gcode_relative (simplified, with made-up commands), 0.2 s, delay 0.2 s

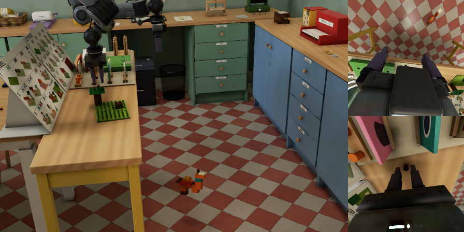R 198 -39 807, 0 -1 -100, 100 1 0, 27. L 495 171 894, 0 0 -100, 0 -100 0, 94. Base. Camera 416 -1845 1389, 6 91 -40, 100 -9 -4

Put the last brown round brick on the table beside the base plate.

G4 P0
